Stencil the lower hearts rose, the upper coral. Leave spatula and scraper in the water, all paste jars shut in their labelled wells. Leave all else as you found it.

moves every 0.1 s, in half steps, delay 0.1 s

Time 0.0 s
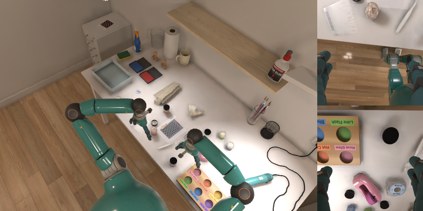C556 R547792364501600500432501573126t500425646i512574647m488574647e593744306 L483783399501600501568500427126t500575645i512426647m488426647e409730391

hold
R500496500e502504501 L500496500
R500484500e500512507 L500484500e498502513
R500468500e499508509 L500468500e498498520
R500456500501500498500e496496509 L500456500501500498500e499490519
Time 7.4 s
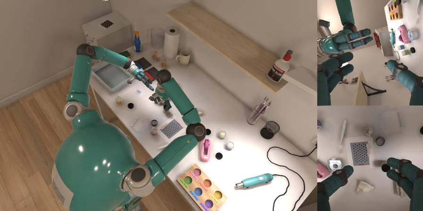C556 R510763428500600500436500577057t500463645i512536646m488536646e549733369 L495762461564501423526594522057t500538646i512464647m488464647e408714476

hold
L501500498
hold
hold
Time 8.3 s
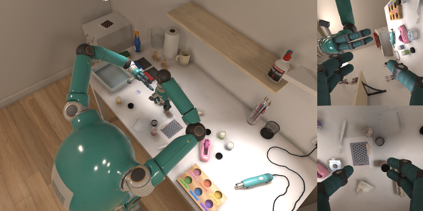C556 R510763428500600500436500577057t500463645i512536646m488536646e549733369 L495762460564501423526594522057t500538646i512464647m488464647e408714476

R508502517509506497500
R512502525515508496500e505492493
R516502533522510493500e508488488
R519500540526512491500e508490488
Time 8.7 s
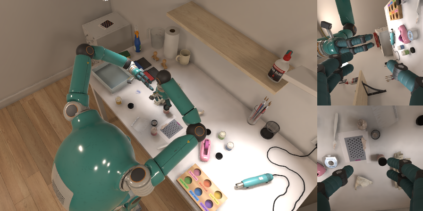C556 R512763432504599510440494580057t500463645i512536646m488536646e550732369 L495762460564501423526594522057t500538646i512464647m488464647e408714476

R523498545531512490500e509490487
R527492553537512489500e511488484
R531486558542512488500e512488482
R531480560545508487500e514490480
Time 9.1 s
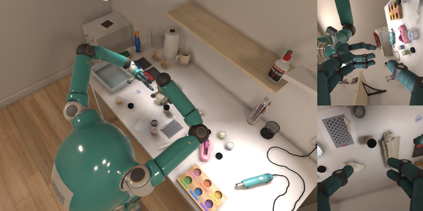C556 R517762444513594533446479582057t500462645i512536646m488536646e552730366 L495762460564501423526594522057t500538646i512464647m488464647e408714476

R531468560548504487500e514484476
R527460560551502486500e514480473
R521452558555496487500e515482471
R513446552555488487500e517486468
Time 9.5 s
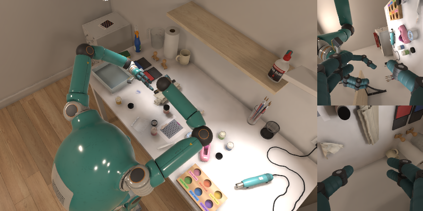C556 R524754458522574564445455571057t500462645i512536646m488536646e554726361 L495762460564501423526594522057t500538646i512464647m488464647e408714476

R504442544553482486500e517488468
R489436534553476483500e514478466
R472442520549468482500e515482464
R455444505543460483500e514482461
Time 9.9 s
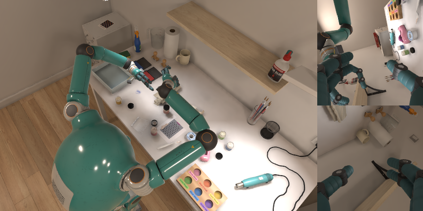C556 R523740467517540590431440540057t500462645i512536646m488536646e557723354 L495762460564501423526594522057t500538646i512464647m488464647e408714476

R442460492539454483500e514488461
R430460474535446478500e515486457
R421470456530442470500e516492455
R418482439527440465500e516492453
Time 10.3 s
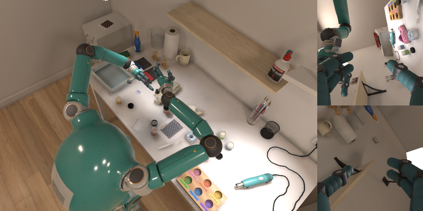C556 R509731464485514598416447495057t500462645i512536646m488536646e560719346 L495763460564501423526594522057t500538646i512464647m488464647e408714476

R417504423520438460500e514492451
R421528410514436459500e514500451
R431552399506438456500
R445572389500442451500
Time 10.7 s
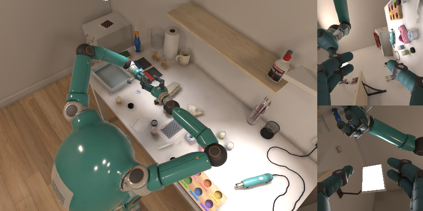C556 R492732448450510586416472454057t500462645i512536646m488536646e563717336 L495762460564501423526594522057t500538646i512464647m488464647e408714476

R460584385493444449500e506494456
R481598383490448447500e505500457
R502606385484454445500e505500457
R519608387481458446500e504500459
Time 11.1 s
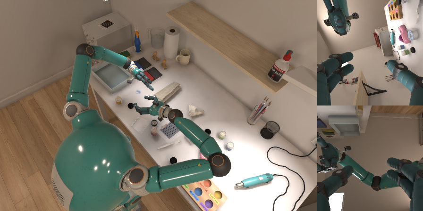C556 R483754419427540555440500420057t500462645i512536646m488536646e565717325 L495762460564501423526594522057t500538646i512464647m488464647e408714476

R538602392480464445500e500494461
R553596398480468445500e499494463
R563586405479474446500e499498466
R572574413479478449500e498498467
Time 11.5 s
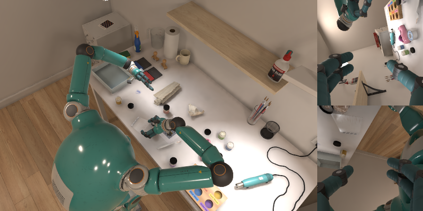C556 R493777395440574529464508407057t500462645i512536646m488536646e565716316 L495762460564501423526594522057t500538646i512464647m488464647e408714476

R575562423481482450500e498498472
R575552430481486453500e498498474
R574538439483490457500e497496476
R569530448484492463500e499496477
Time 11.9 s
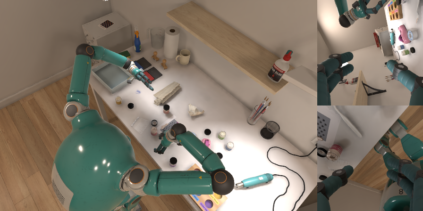C556 R510790378468594512478505403057t500462645i512536646m488536646e565716308 L495762460564501423526594522057t500538646i512464647m488464647e408714476

R562522455487494467500e498498482
R552514463489496470500e499498484
R545508470493498475500e497502486
R536506476494498481500
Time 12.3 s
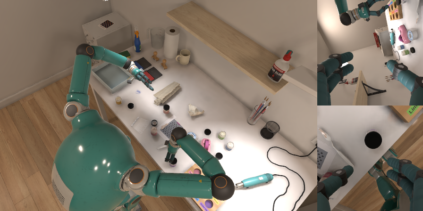C556 R524794369491600503482501402057t500462645i512536646m488536646e564716304 L495762460564501423526594522057t500538646i512464647m488464647e408714476

R526504484496500485500
R514502490497500491500
R505500496
hold
